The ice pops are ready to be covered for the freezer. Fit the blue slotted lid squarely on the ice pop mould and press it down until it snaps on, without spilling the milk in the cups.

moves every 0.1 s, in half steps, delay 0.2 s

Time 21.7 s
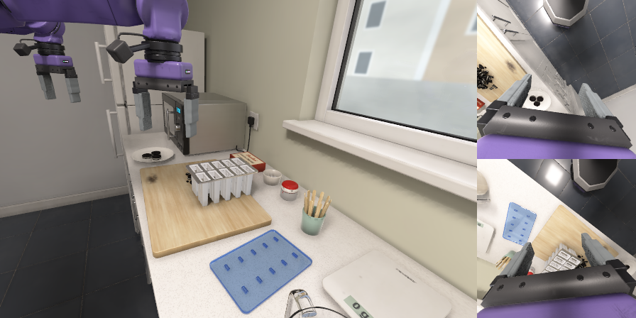C523 R467534359500600500404500527094e384487349 L361535431500600500404500527094e295491380

hold
R509504499500502500500
R522512496503506499500
R546528493506512495500
R572548491511520493500
R590566488511526491500e566516516
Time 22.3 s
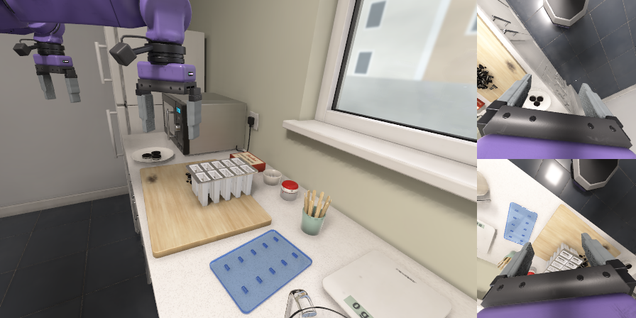C523 R470535358501600501405500530094e386487349 L360535431500600500404500527094e295491380

R596578486513528491500e572522518
R595584485514528490500e574526519
R592588487514530490500e572528516
R588590485514530488500e571532514
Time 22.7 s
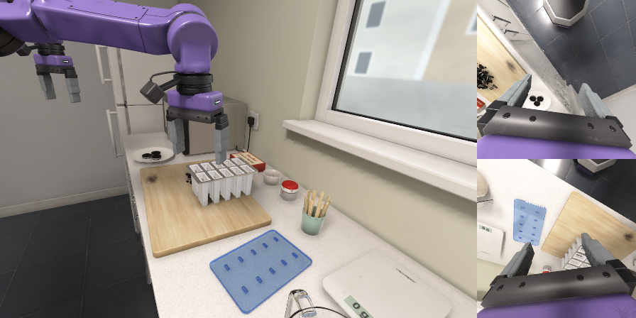C523 R486548356505600508410501545094e397489351 L361535431500600500404500527094e295491380

R586594487514530488500e570536509
R584596486514530488500e569540507
R581598487514530490500e570544505
R579600489514530490500
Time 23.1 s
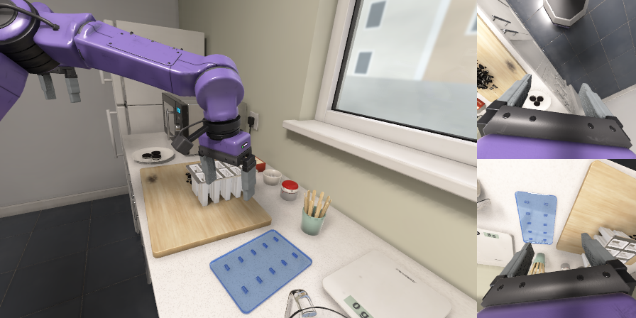C523 R502565354514598515421502561094e411495354 L361535431500600500404500527094e295491380

R575602488514530490500
R569598488512526489500
R560592489509520490500e557552497
R546574493506514494500
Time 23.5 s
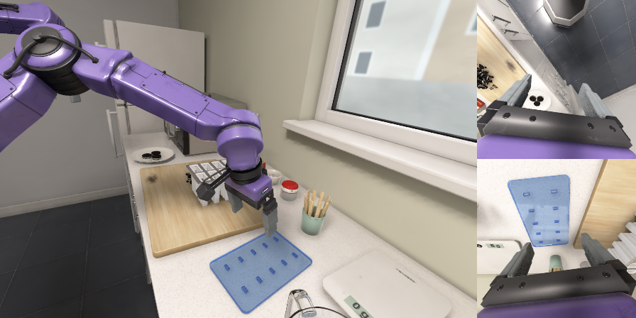C523 R517583351522596519434500575094e424503354 L361535431500600500404500527094e295491380

R531554495
R517530499
R506512500
hold
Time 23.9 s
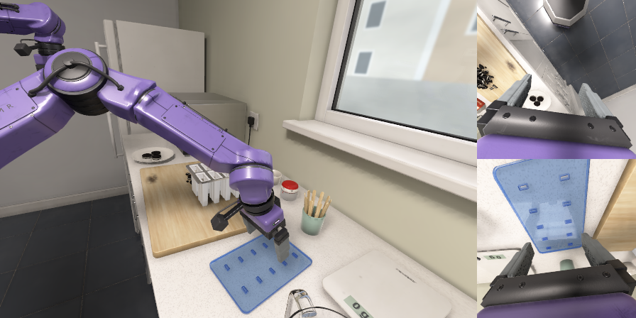C523 R525597350527594521440500580094e434512353 L361535431500600500404500527094e295491380

hold
hold
R500502500
R498510499
R499520497
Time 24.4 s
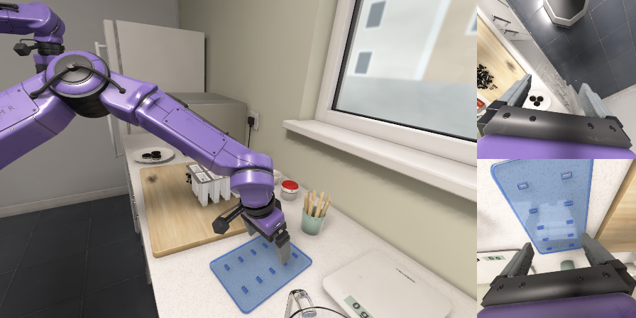C523 R525597350527594521440500580094e435513352 L361535431500600500404500527094e295491380

R499532497
R499542497
R499542497
R498536499
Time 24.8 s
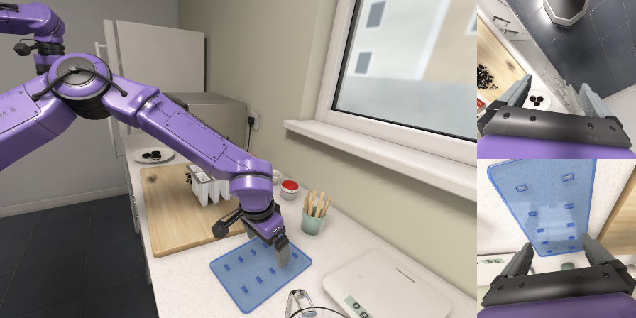C523 R525601350527594521440500580094e435514352 L361535431500600500404500527094e295491380

R500524500e505514506
R498514499
R498506499
hold
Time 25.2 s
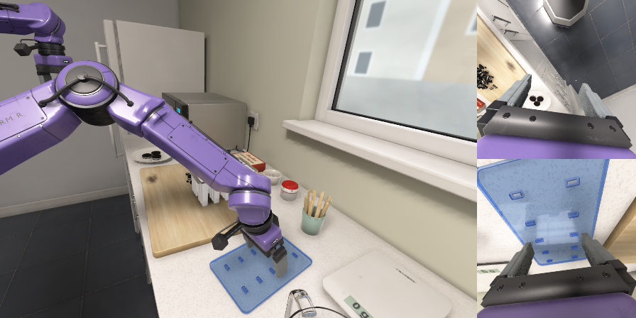C523 R525608350527594521440500580094e437517352 L361535431500600500404500527094e295491380

R500500500
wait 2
R500500500500500500460
R500500500500500500460
R500500500500500500460
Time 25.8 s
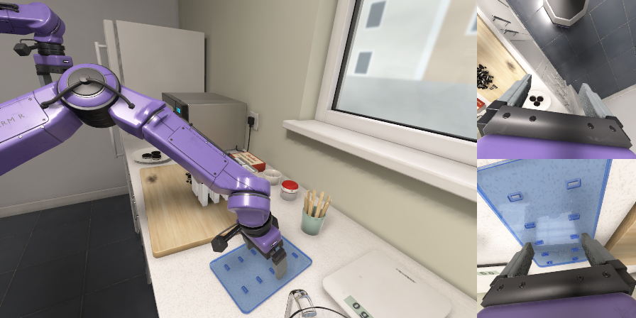C523 R525608350527594521440500580094e438517353 L361535431500600500404500527094e295491380

R500500500500500500490
R500498500500500500490
R500492500500500500490
R500478500
R497464501
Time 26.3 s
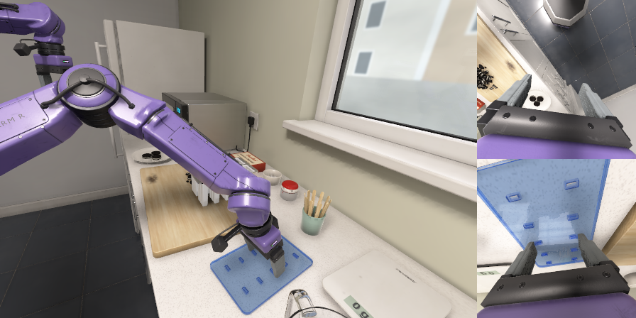C523 R525608350527594521440500580082e437517353 L361535431500600500404500527094e295491380

R497448503
R496432507
R495426509e476472503
R495430511e475476505
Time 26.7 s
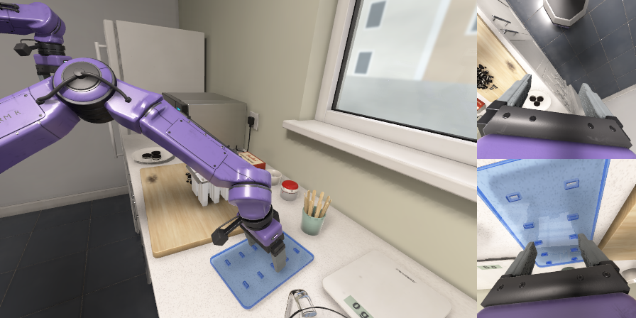C523 R525603350527594521440500580082e436514353 L361535431500600500404500527094e295491380

R495444511
R497460510
R498478506
R499490502
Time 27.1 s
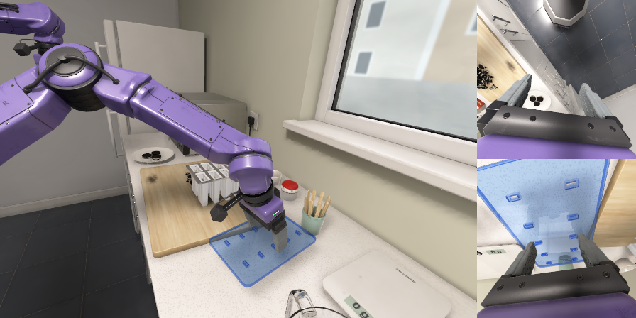C523 R524590352527594521440500580082e431510353 L361535431500600500404500527094e295491380

hold
hold
hold
R496488505
R494474513
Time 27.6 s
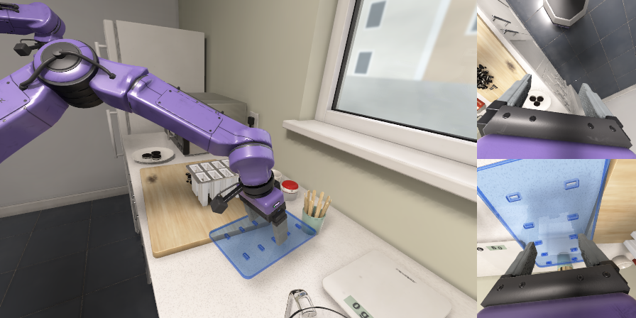C523 R524587352527594521440500580082e431508353 L361535431500600500404500527094e295491380

R486456531500502500500
R476442551500504500500
R466438577500506500500e448486532
R458444594500506500500e442494539
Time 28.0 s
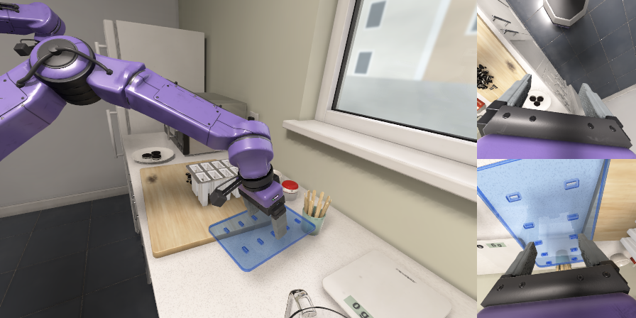C523 R523582356527594520440500580082e426506355 L361535431500600500404500527094e295491380

R454456607500506500500e443500541
R453468611500508500500e445504537
R452476613500508500500e449508537
R451484612502508501500e453514536
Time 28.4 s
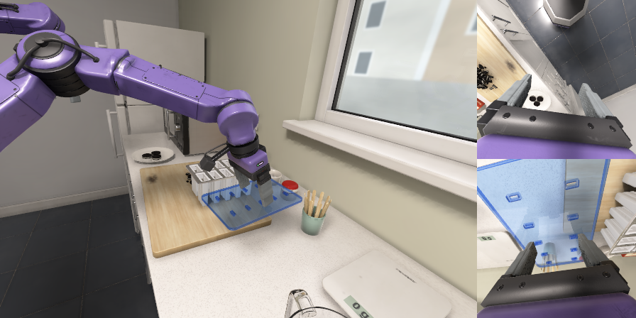C523 R516573371528594519444500583082e418505360 L361535431500600500404500527094e295491380

R450490614502506501500e458518533
R450498614502506501500e463524531
R450504614500506500500e470528530
R452510613500506500500e474532530
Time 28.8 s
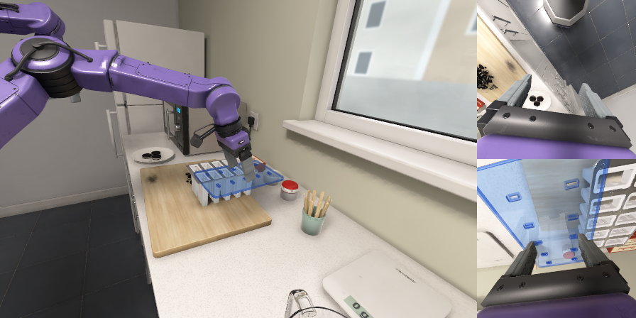C523 R507569392529594518448500586082e409507367 L361535431500600500404500527094e295491380

R456518602500504500500
R463524587
R473522561
R484516539
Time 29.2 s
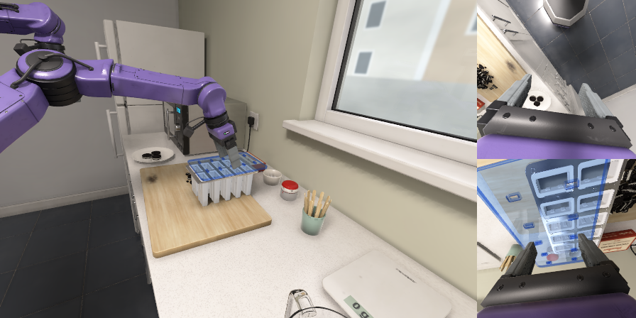C523 R498571413530594516452500588082e404513373 L361535431500600500404500527094e295491380

R493508517
hold
hold
hold
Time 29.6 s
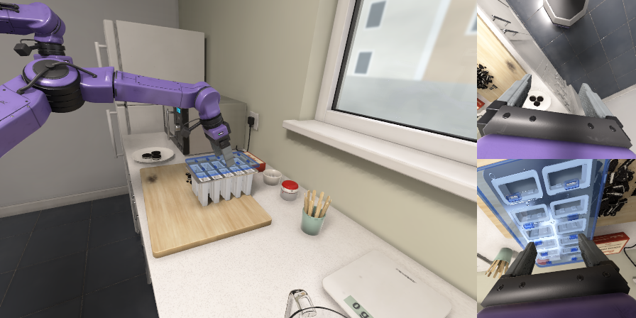C523 R494575422530594517452500588082e403516375 L361535432500600500404500527094e295491380

R497506497
R495512496499500497500
R494516498497500495500
R496514501
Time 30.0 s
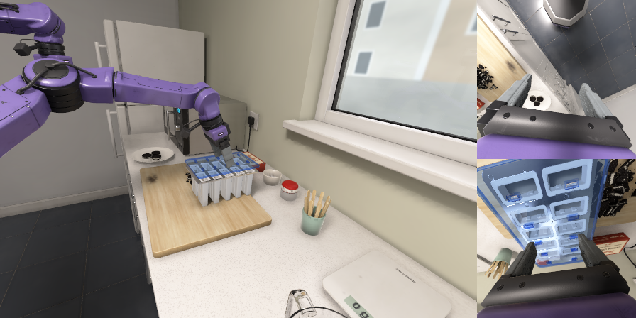C523 R494576422530594517452500588082e403517375 L361535431500600500404500527094e295491380

R496512501
R501508498
R508504496
R512500495
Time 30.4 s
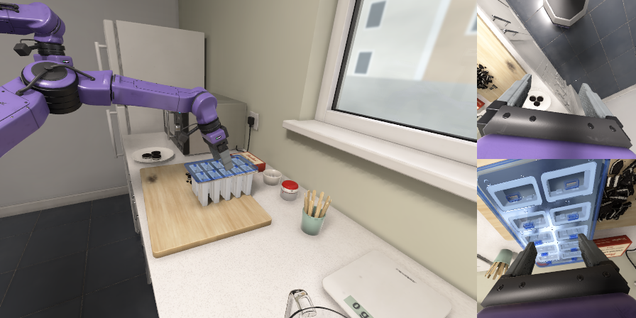C523 R493578422532593516452502588082e401518376 L361535432500600500404500527094e295491380

R509500497
R505502497501500503500
R500506500
R500506500503500503500
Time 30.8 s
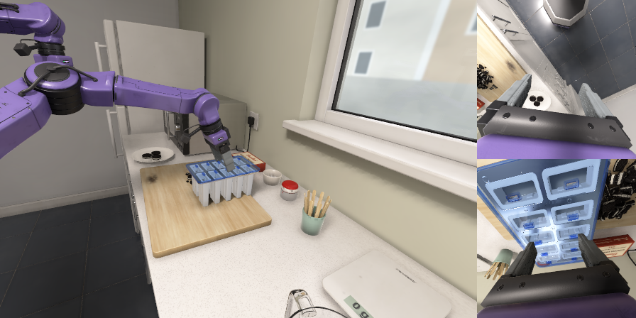C523 R495579421532594516452501588082e403518375 L361535431500600500404500527094e295491380

R500506500
hold
hold
hold
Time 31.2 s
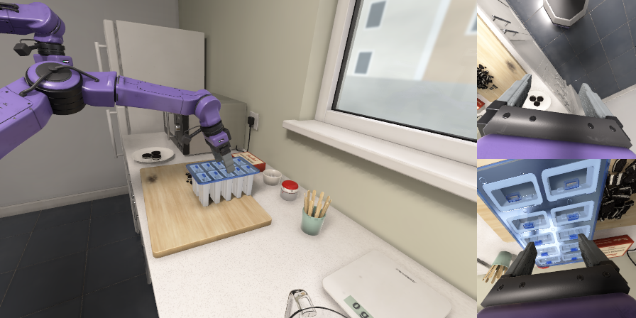C523 R495580421530594517452500588082e404518375 L361535431500600500404500527094e295491380

R500508500
R502516501
R504524501
R504530501499500502500
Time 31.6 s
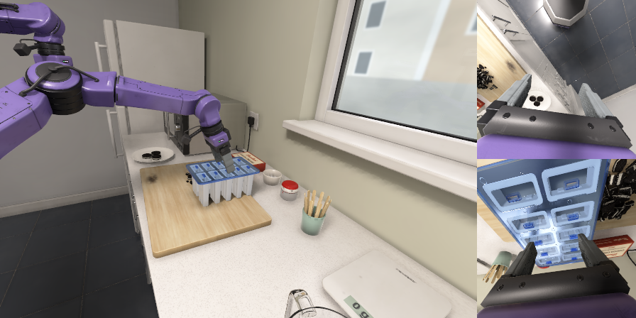C523 R495580421531594517452500588082e404518375 L360535431500600500404500527094e295491380

R506532502e505518506
R506532502
hold
R506530502
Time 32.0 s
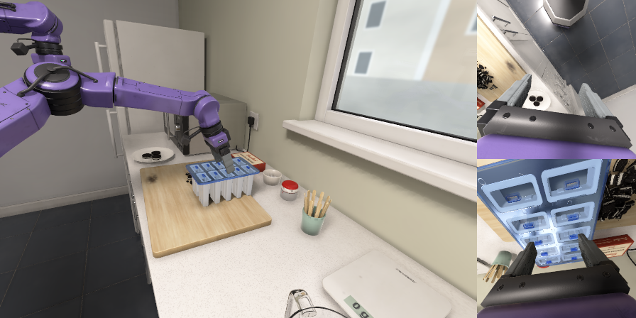C523 R495580421531593517452500588082e404519375 L360534431500600500404500527094e295491380

R504516501
R500502500
R500498500
hold
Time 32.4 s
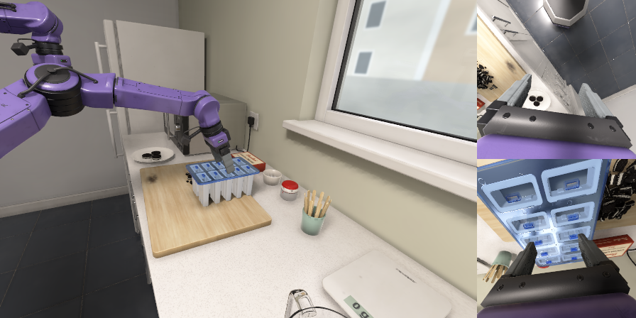C523 R495580421531594517452500588082e404519376 L360534431500600500404500527094e295491380

hold
hold
hold
hold
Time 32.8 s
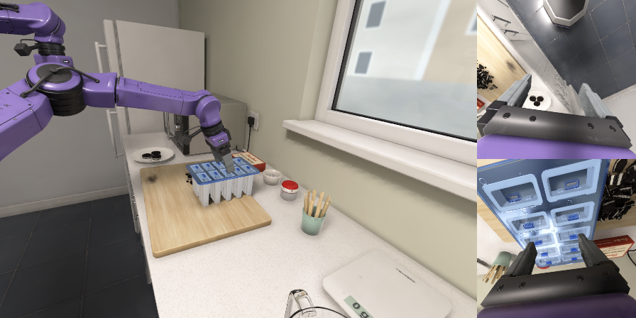C523 R495580421530594517452500588082e404518375 L361535431500600500404500527094e296491380

hold
hold
R498496499
hold
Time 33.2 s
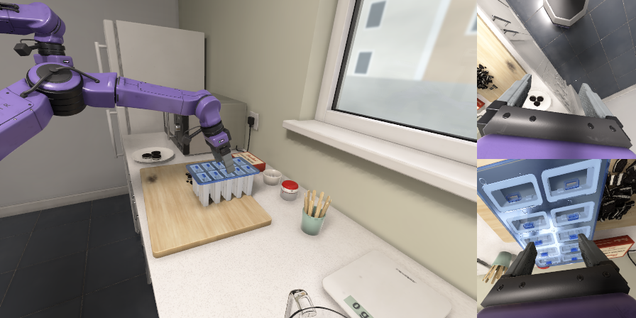C523 R495580421530594517452500588082e404518375 L361535431500600500404500527094e295491380

hold
R498496499500500500512
hold
hold
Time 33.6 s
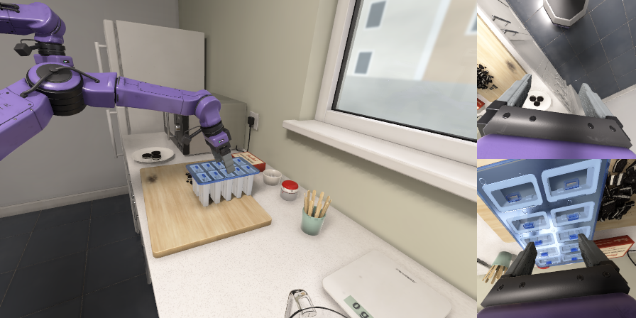C523 R495580421530594517452500588094e403518375 L361535432500600500404500527094e295491380

R500500500
R500494500
R501482498
R495460494
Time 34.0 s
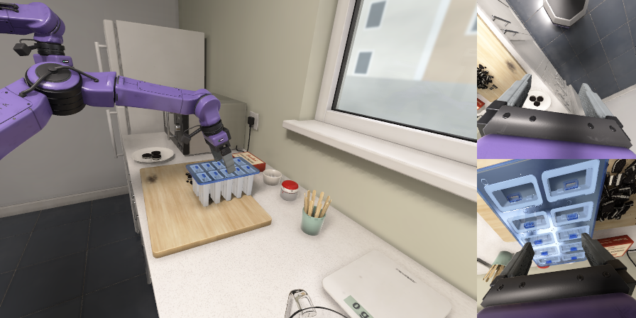C523 R495579421530594517452500588094e404518375 L361535431500600500404500527094e295491380

R487434488
R476414476e469458484
R462406461e453450481
R450412451e440450477
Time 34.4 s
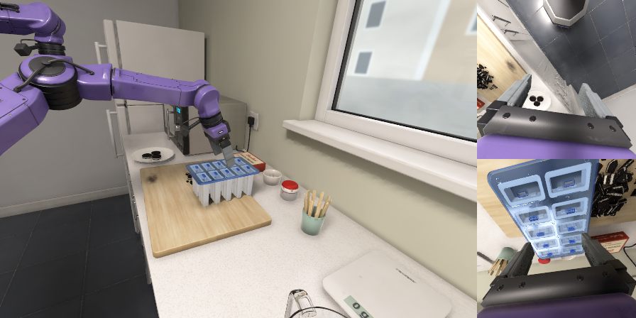C523 R494571420530594517452500588094e403515374 L361535432500600500404500527094e295491380

R444426445e434452475
R449446449e440464477
R462464459e455476482
R478482476e476488490
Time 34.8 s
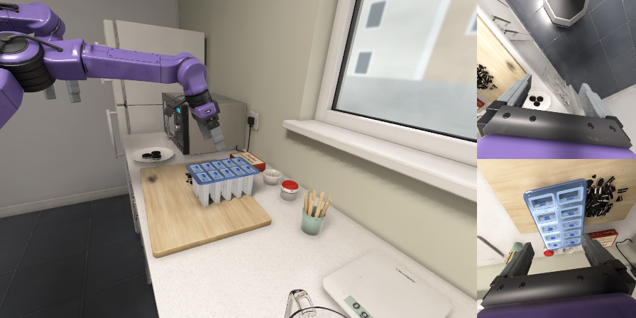C523 R485556411530594517452500588094e392506370 L361535431500600500404500527094e295491380

hold
hold
hold
R499500497
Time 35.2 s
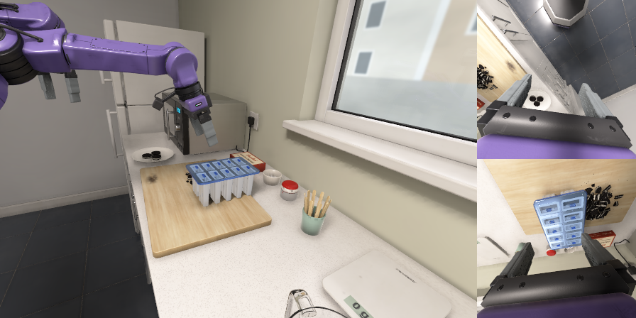C523 R481552407530594517452500588094e386502367 L361535431500600500404500527094e295491380

hold
hold
hold
hold
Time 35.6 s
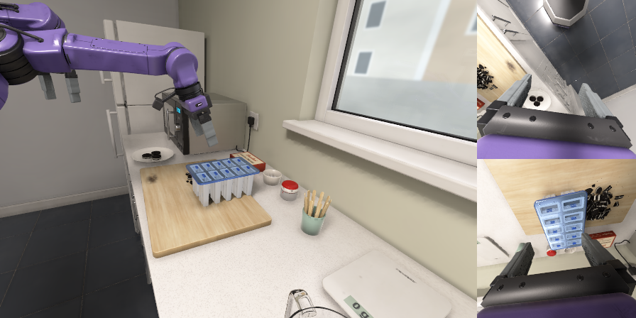C523 R481552407530594517452500588094e386502367 L361535431500600500404500527094e295491380

hold
hold
hold
hold
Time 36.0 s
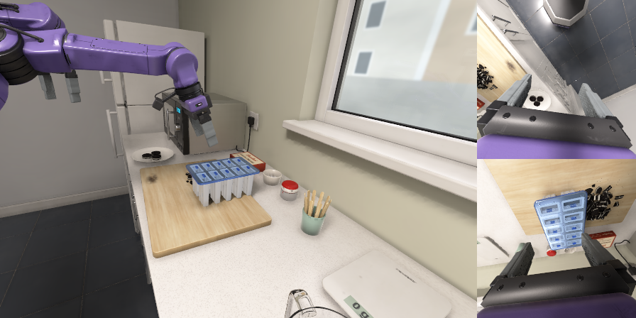C523 R481552407530594517452500588094e386502367 L361535431500600500404500527094e295491380

hold
hold
hold
hold
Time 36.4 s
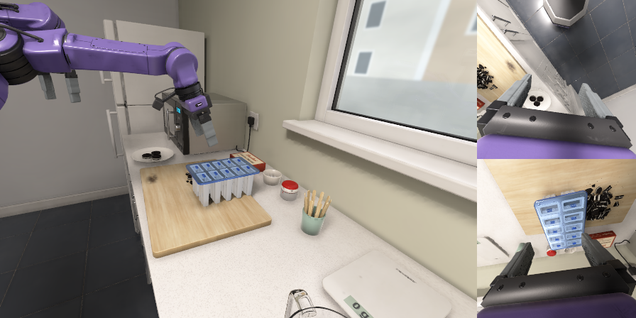C523 R481552407530594517452500588094e386502367 L361535431500600500404500527094e295491380

done
